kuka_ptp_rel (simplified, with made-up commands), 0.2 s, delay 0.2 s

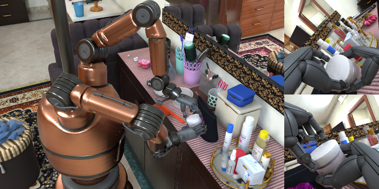R joints 17 84 10 102 -47 -89 37, 529 12 121, 47 88 -8, 80 -39 45, 47, tips 12 10 104, 18 69 105, 4 69 105, -10 72 102. L joints -23 52 -17 126 -7 -53 -3, 510 13 154, 38 -19 -91, -86 30 -42, 37, tips 15 -6 105, 10 -73 106, 5 -38 53, -8 -36 47. Torso joints 200. Camera 438 -1014 979, -12 81 -57, 99 14 -1

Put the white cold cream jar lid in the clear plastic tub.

R: GRIP(32.3)
L: PTP_REL {A1 -3.26, A2 0.52, A3 2.86, A4 -4.01, A5 24.50, A6 3.28, A7 2.65}
L: GRIP(21.8)
L: SET_thumb({thumb_x -1.4, thumb_y 0.6, thumb_z -0.1})
